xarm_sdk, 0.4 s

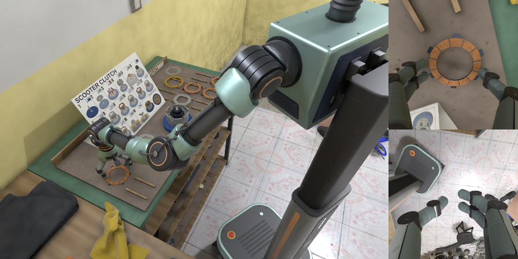R 286 -276 158, 1 0 -100, 64 -77 1, 16, tips 0 -17 146, 12 16 147, -12 16 147. L 438 560 46, -1 -1 -100, -2 100 -1, 82, tips 0 50 146, 12 -49 147, -12 -49 147. Base. Camera -291 648 940, 59 -38 -71, -55 -83 -1
right.set_servo_cartesian([285.7, -276.0, 158.2, 179.6, -0.1, 39.6])
right.set_gripper_position(106)
right.move_thumb(0.0, -17.2, 145.7)
right.move_index(11.5, 15.7, 147.0)
right.move_middle(-11.5, 15.6, 146.8)
left.set_servo_cartesian([437.6, 559.7, 45.6, -179.5, -0.3, -178.6])
left.set_gripper_position(556)
left.move_thumb(0.0, 50.4, 145.7)
left.move_index(11.5, -49.1, 146.8)
left.move_middle(-11.5, -49.1, 146.6)
base.move(0.0, 0.0, 0.0)

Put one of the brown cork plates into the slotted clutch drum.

right.set_servo_cartesian([285.6, -276.2, 158.2, 179.6, -0.1, 39.6])
right.move_thumb(0.0, -16.9, 145.7)
right.move_index(11.5, 16.5, 146.3)
right.move_middle(-11.5, 15.5, 146.9)
left.set_servo_cartesian([437.4, 558.5, 41.3, -179.7, 0.1, -178.1])
left.move_thumb(0.0, 50.2, 145.6)
left.move_index(11.5, -49.1, 146.7)
left.move_middle(-11.5, -49.0, 146.5)
